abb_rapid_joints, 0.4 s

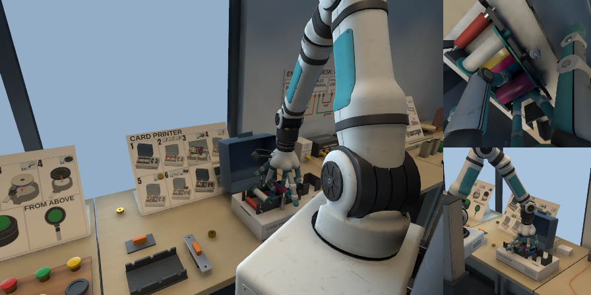R joints 42 19 130 1 32 65, 358 -262 108, 1 1 -100, -31 -95 -1, 43, tips 0 -30 147, 107 -35 134, 17 24 146, -17 24 147, -112 -36 130. Torso joints 676. Base. Camera -18 434 567, 64 -67 -37, -72 -69 1
MoveAbsJ [41.8,18.8,129.5,1.2,31.6,65.2], vmax, fine, tool0;
g_MoveTo 43.4;
Set_thumb [0.0,-29.6,146.9];
Set_index [107.4,-35.2,134.1];
Set_middle [17.5,24.2,146.3];
Set_ring [-17.4,23.9,146.8];
Set_little [-111.6,-36.2,130.0];
Set_torso [675.7];
Set_base [0.0,0.0,0.0];

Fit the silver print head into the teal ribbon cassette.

MoveAbsJ [34.6,9.2,135.4,0.6,35.3,70.9], vmax, fine, tool0;
g_MoveTo 32.6;
Set_thumb [0.0,-21.9,145.4];
Set_index [113.0,-36.4,129.1];
Set_middle [14.1,18.9,145.6];
Set_ring [-13.6,18.9,145.4];
Set_little [-112.1,-36.4,129.9];
